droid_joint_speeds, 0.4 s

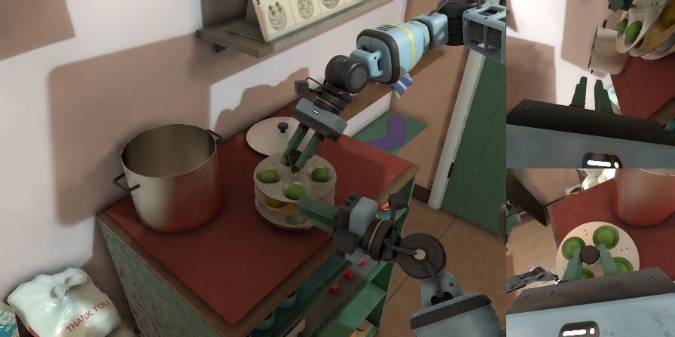R joints 95 70 -92 119 85 -37 -9, 475 -228 161, 39 56 -73, 82 -57 0, 31. L joints 16 2 -54 119 -59 -44 -41, 413 -59 181, 95 -31 -1, -1 1 -100, 16. Torso joints 468. Base. Camera 304 495 699, 28 -75 -60, -95 -32 -4

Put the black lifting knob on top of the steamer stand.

[-0.05, -0.02, -0.02, -0.03, -0.04, 0.05, -0.01, 1.00, 0.00, 0.00, 0.00, 0.00, 0.00, 0.00, 0.00, 0.86, 0.000, 0.000, 0.000, 0.000]
